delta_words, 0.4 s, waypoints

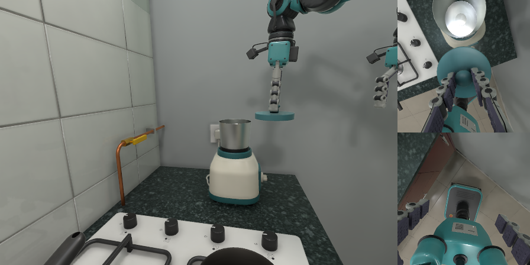R 565 60 573, 0 100 0, 98 0 19, 116. L 219 43 588, -4 100 2, 40 0 91, 29. Camera 361, -1 20 98, 100 3 0

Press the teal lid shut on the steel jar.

R right 0 L left 88 up 14 away 55 tipaway 0 close 9
